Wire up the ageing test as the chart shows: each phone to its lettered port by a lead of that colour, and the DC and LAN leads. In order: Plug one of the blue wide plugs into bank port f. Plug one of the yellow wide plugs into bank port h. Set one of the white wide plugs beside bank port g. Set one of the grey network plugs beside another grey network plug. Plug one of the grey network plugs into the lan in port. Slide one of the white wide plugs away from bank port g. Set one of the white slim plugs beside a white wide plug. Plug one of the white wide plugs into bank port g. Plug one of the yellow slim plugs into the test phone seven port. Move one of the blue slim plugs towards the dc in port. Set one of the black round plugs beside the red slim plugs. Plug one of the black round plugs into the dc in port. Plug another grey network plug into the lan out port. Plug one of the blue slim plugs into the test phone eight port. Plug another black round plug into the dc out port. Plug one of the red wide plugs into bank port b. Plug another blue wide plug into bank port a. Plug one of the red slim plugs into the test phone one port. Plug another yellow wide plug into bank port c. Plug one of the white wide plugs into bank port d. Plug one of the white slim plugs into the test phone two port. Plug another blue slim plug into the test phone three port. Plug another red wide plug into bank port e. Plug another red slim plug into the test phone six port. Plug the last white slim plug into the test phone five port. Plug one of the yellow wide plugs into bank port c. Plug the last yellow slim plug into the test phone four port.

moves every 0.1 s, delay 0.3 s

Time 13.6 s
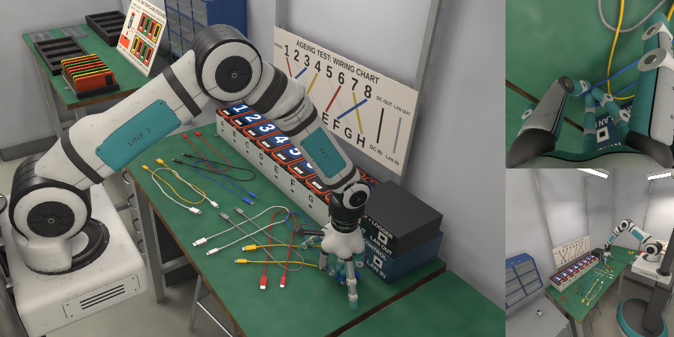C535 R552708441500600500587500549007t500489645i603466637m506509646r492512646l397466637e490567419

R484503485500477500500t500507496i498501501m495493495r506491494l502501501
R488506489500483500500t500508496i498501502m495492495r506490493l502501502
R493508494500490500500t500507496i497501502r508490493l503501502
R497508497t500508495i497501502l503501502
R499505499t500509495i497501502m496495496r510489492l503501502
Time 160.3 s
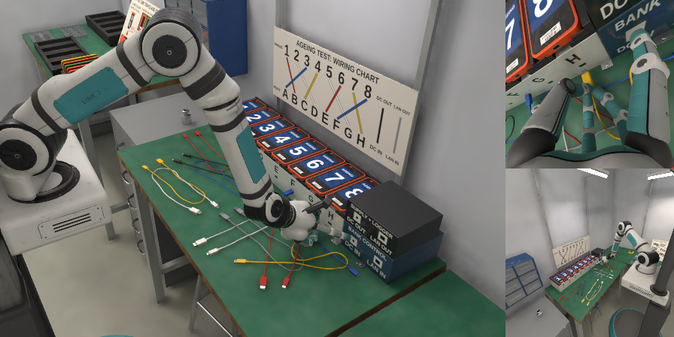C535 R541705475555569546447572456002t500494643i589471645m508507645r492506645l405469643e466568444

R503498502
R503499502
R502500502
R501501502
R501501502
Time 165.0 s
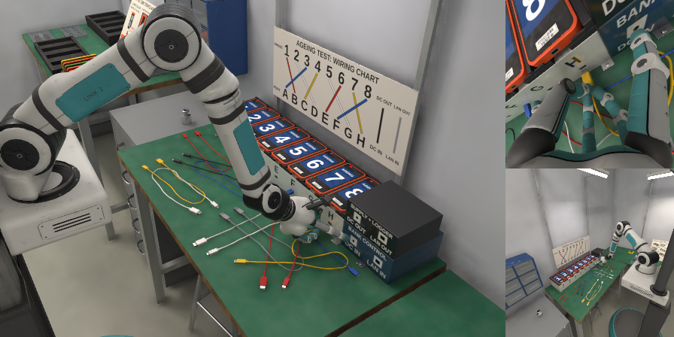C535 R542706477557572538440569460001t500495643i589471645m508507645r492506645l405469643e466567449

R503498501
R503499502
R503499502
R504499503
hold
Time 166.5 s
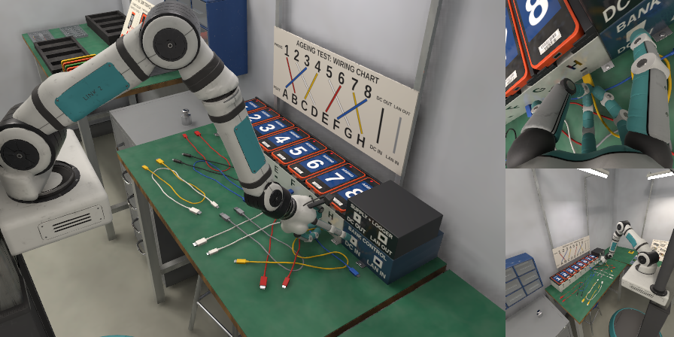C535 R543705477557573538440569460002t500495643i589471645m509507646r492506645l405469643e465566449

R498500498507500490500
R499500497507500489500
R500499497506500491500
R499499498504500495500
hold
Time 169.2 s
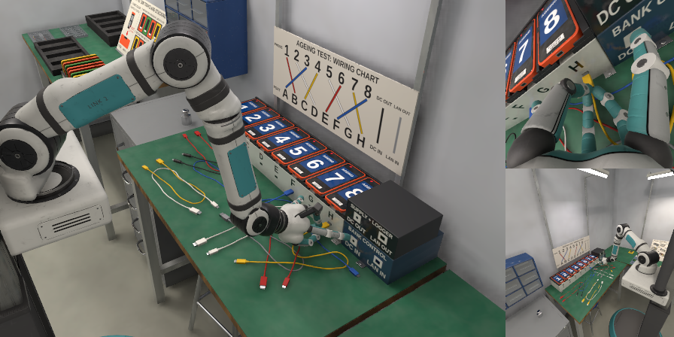C535 R544705477571553546455585471001t500495643i589471645m509507646r492506645l405469643e470574446

R508499504507501487500
R508499505507500487500
R507500504507500489500
R507497504505500492500
hold
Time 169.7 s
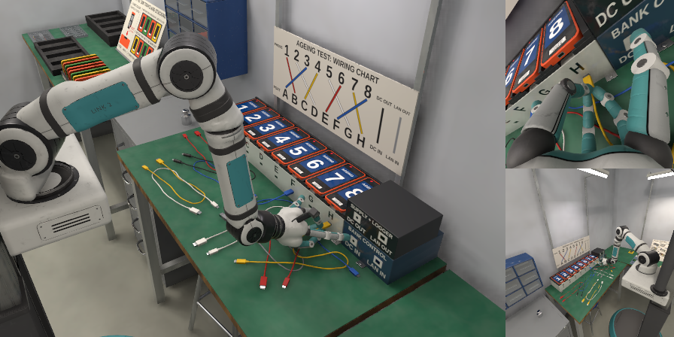C535 R545705477578541548465591479002t500495643i589471645m508507645r491507645l405469643e473581446

hold
R506497503500500499500
R504497502499500500500
R501497501499499502500
R499497500498499503500
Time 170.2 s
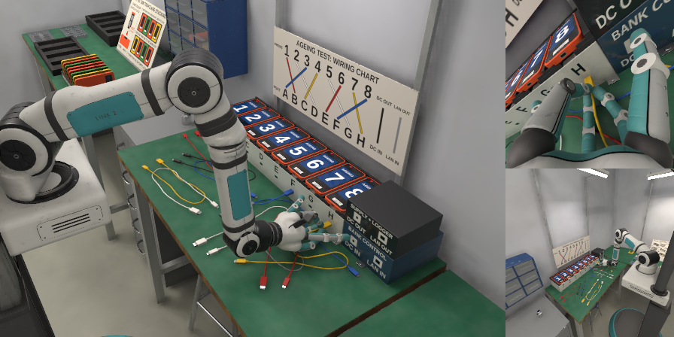C535 R545706477581531550474595484002t500495643i589471645m509508645r492507645l405469643e475586445

R498497499498500503500r505497498
R498497499498500503500r505498498l496499497
R497497499498500503500t500498501i506498497m496499499r504499499
R497497499498500502500t500495503i513496492m498502500r502502500l490497493
R497497499498500503500t500489503i520494486m501506500r498507500l485495489
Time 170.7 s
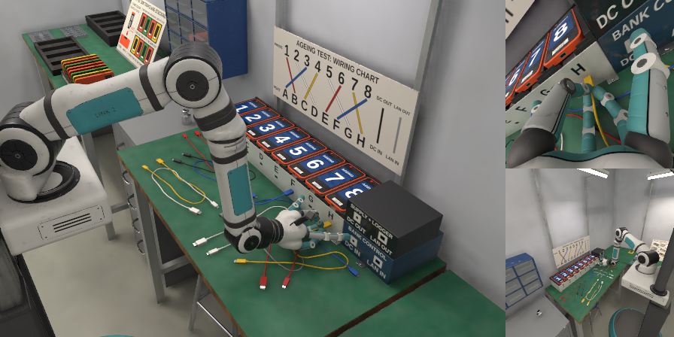C535 R545705477579536549470593481002t500494643i589471645m509507646r492506645l405469643e474583445

R497497498498500503500t500494502m499503500r500504500l486495489
R496494498497500505500t500494501i511496491m501505500r498506501l490497492
R495490497495500508500i506498495r499503501
R492482495493500512500t500495501m503505500r497505501
R489478494491500515500t500498500m501501500r499501500l496499497
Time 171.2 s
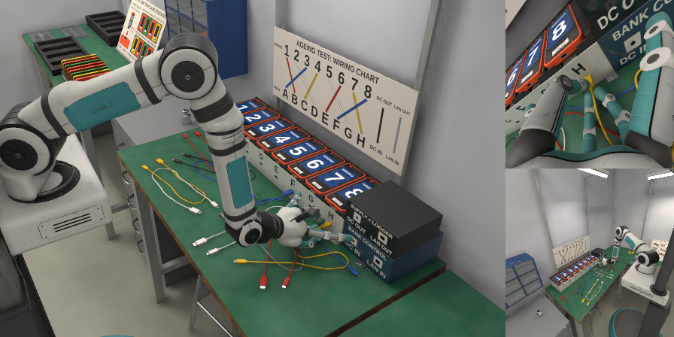C535 R544704477577542548465591478013t500486646i607465634m509511646r491511646l395466636e472579446

R490480494493500512500t500496500m502503500r497503500l496499496
R493486496496500507500t500496500m502502500r498503500l496499496
R497493498498500503500t500497500l497499497
Rl498499498
hold
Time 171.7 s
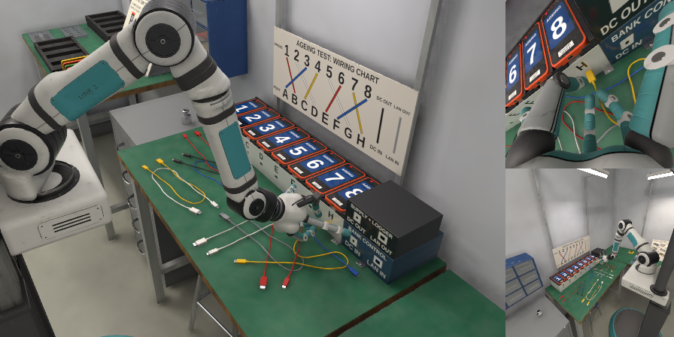C535 R539697474567562542448579467022t500481647i613463629m511516647r489515647l390465632e463562446

R499499499
hold
hold
hold
B499506500
B497516500
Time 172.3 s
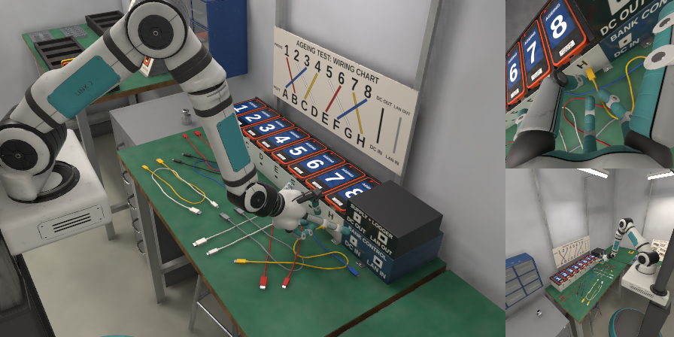C535 R539695474565564541446577466028t500478647i613463629m513518647r487518647l387464629e461560446

B495527501
B492537501
B491546501
B490552502
B489556502
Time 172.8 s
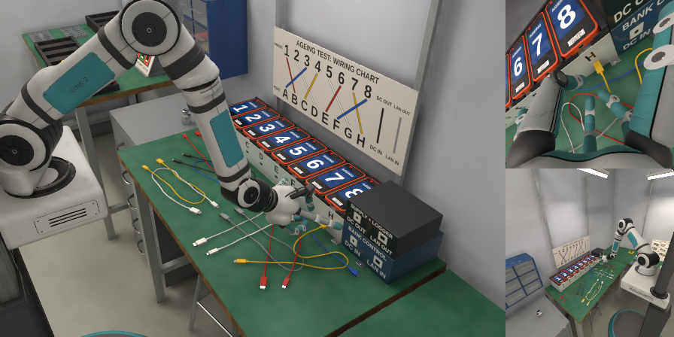C535 R533695480565564541446577466028t500478647i613463629m513518647r487518647l387464629e457560451

B488558502
B488558502
B489556502
B490551501
B491545501
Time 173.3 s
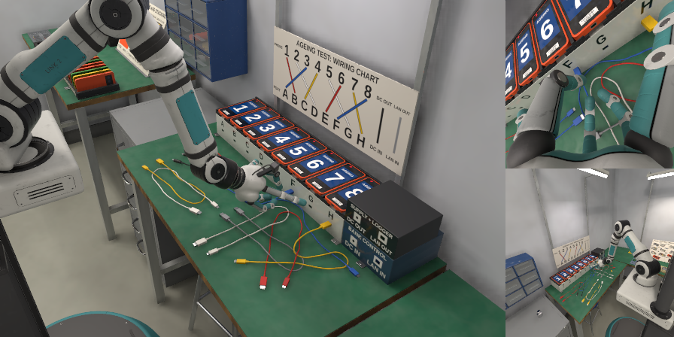C535 R513695504565564541446577466028t500478647i613463629m513518647r487518647l387464629e438560473

B493536501
B495526501
B497515501
hold
hold
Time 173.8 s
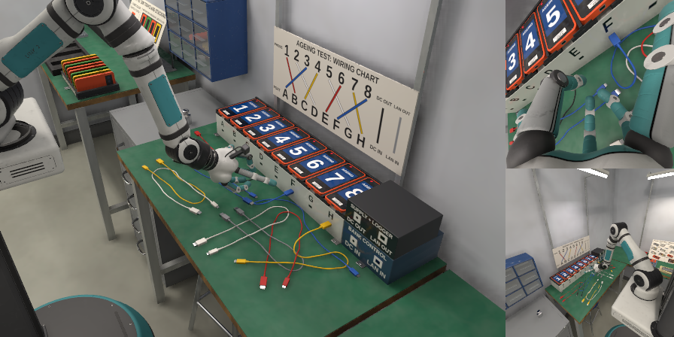C535 R497695522565564541446577465028t500478647i613463629m513518647r487518647l387464629e420560493

R500499499
hold
hold
hold
hold
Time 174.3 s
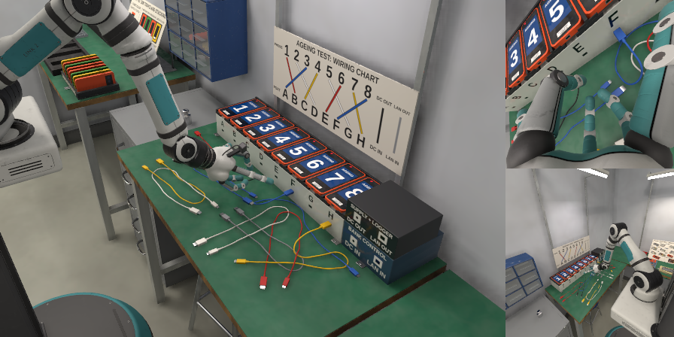C535 R495695524565564542446577465028t500478647i613463629m513518647r487518647l387464629e417560496

R498498497496497499500
R497497495492492498500
R495496492485486496500
R494495490480481494500
R493495488477478494500
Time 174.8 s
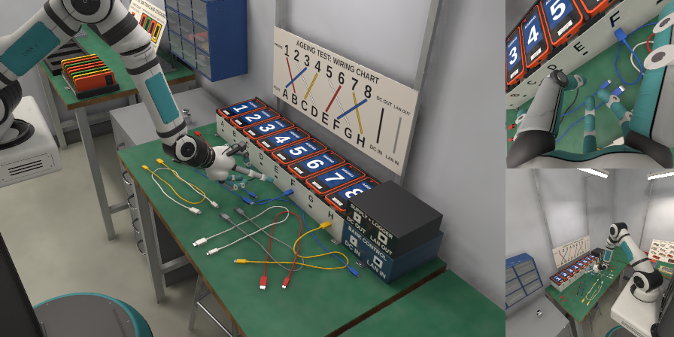C535 R494695524564565541448576460028t500478647i613463629m513518647r487518647l387464629e417560496

R493495487476476494500
R493495486477475493500
R493496487478475493500t500499500m500501500r499500500
R493496487478474494500
R493496488479474494500
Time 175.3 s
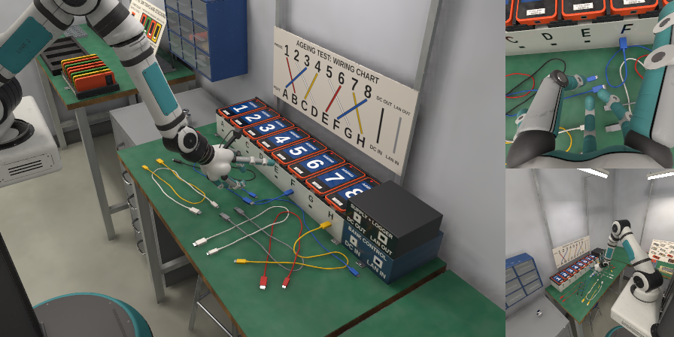C535 R491693518556574537479556420028t500478647i613463629m513518647r487518647l387464629e413555493

R493496487480474494500
R493498487480473494500
R493498487481472494500
R493498488482472495500r500501500
R492498488483472495500
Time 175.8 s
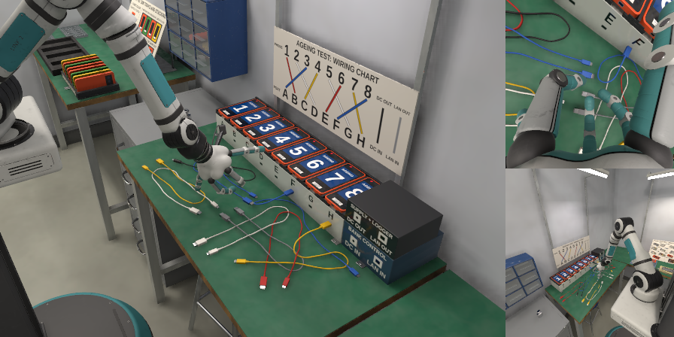C535 R487692511549581532529519406029t500477647i613463629m513518647r487518647l387464629e409551491

R492499487483472495500
R492499487483472495500
R493499488484471496500
R493500488485471496500
R493501487485471496500t500499500m501501500
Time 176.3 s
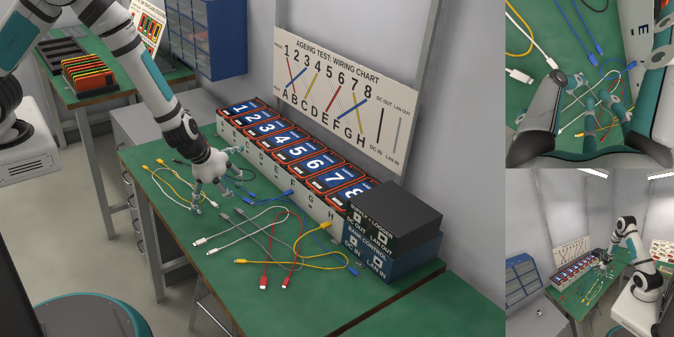C535 R483691504541587527574486434030t500477647i613463629m513518647r487519647l387464629e407549489

R492501487486470496500
R492501488486470497500
R492502488486470497500
R492502488487469497500
R492502488487469498500
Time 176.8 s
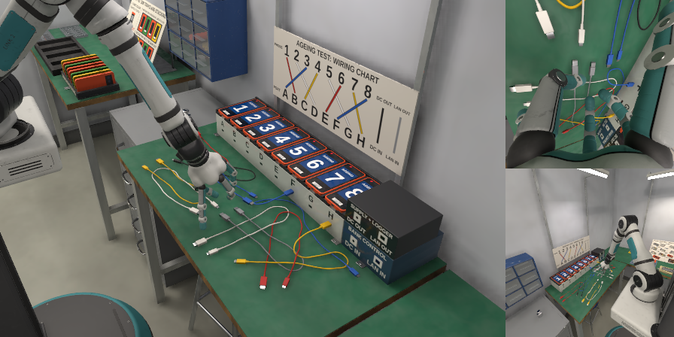C535 R480692497534591523594468489031t500477647i613463629m514519647r487519647l387464629e406548487

R492502488487469498500
R492503488488469499500
R492504487488469499500
R492504487488468499500
R492504488489468500500
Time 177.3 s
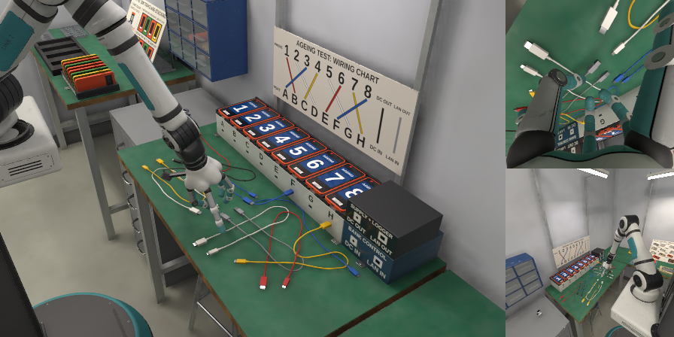C535 R476694491526595518580468551031t500476647i613463629m514519647r487519647l387464629e405548485

R492504488490468501500
R492504487491468502500
R492504487491468502500
R492505488491468502500t500499500r499501500
R493506488492468503500
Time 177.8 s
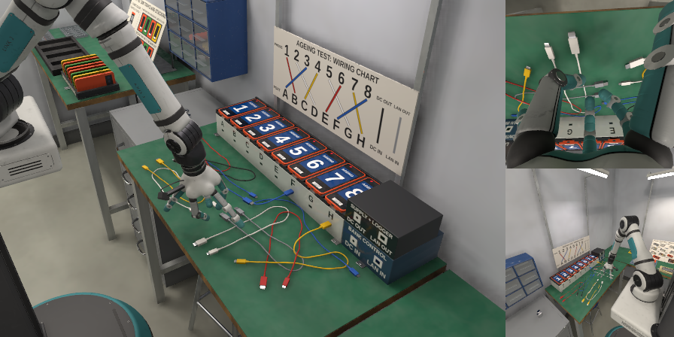C535 R472696484517598512535483592031t500476647i613463629m514519647r487519647l387464629e407549483

R492506488493468505500
R492506488494468505500
R493505488495470504500
R494504491496478504500
R496502495497486503500
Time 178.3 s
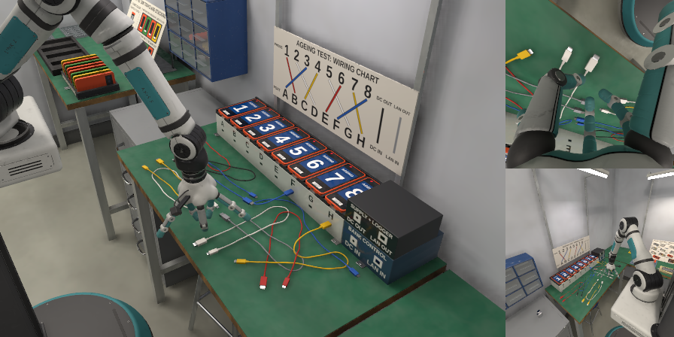C535 R468700477506600504475497597032t500475647i613463629m514519647r486520647l387464629e409551482

R498501498499493501500
hold
hold
hold
R500503500500499500500
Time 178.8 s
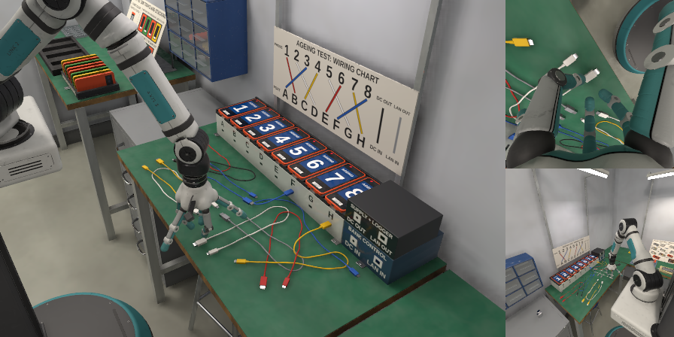C535 R466702474500600500447500585033t500475647i613463629m514519647r486520647l387464629e411553481

R500508501500497500500
R500514501500496500500
R499518501500496500500
R499517501500497500500
R499513500
R499509500
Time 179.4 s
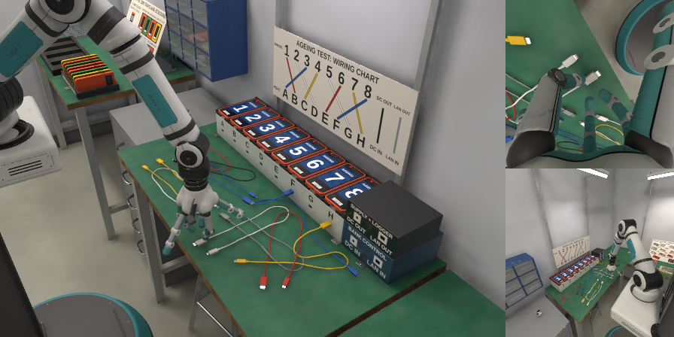C535 R466705474500600500444500583033t500475647i613463629m514519647r486520647l387464629e413556481

R500505500
R499502500
hold
hold
Rt500501500m499499500r501498500
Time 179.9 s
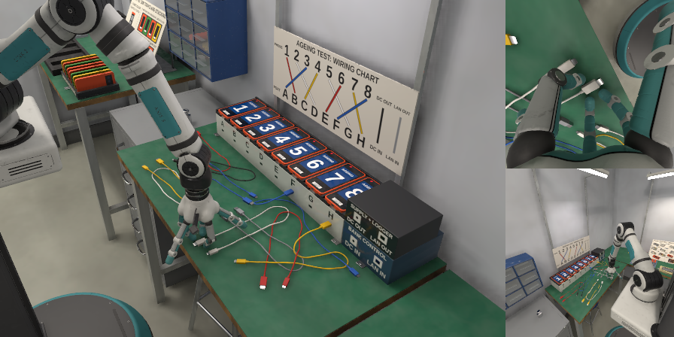C535 R466712474500600500442499581032t500476646i613463629m514519647r486520647l387464629e417560481

Rt500505500m497496500r503496500
hold
Rt500505500m497496500r503496500
Rt500505500m497496500r503495500
Rt500505500m497496500
Rt500505500m497496500r503495500
Rt500500499r503495500
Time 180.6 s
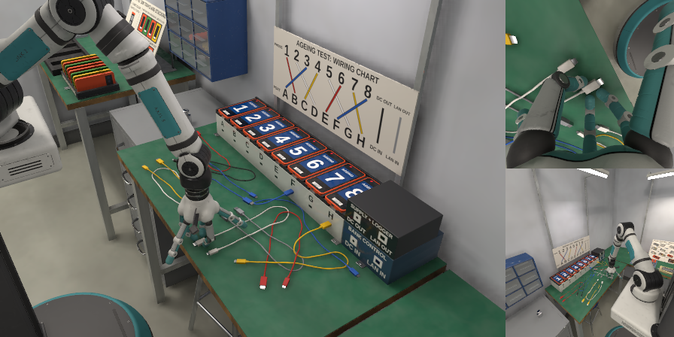C535 R466712474500600500442500581022t500481646i613463629m511515647r489516647l387464629e417560481

Rt500504498m498496498r502497498
R499502499t500511493i495501504m494492494r506492494l504501504
Rt500519489i494502505m491488490r509488490l506502505
Rt500519488i494502505m491487490r509487490l506502505
Rt500518489i494502505r508487491l506502505
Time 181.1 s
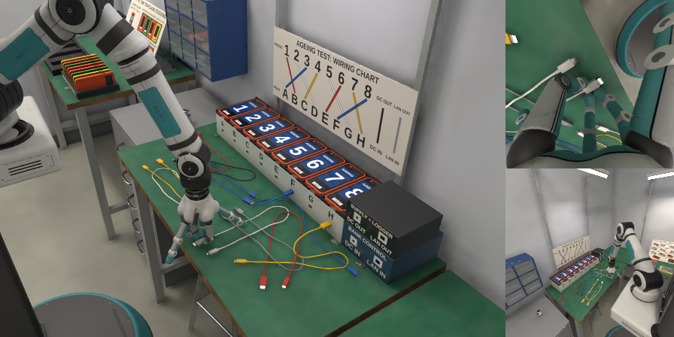C535 R466712475500600501442499581015t500484647i613463629m509512647r491512647l387464629e417560481

Ri494502505m493487491l506502505
Ri494502504r507486491l506502505
Ri494502504l506502504
Ri494502504l505502503
Ri493502504l504501502
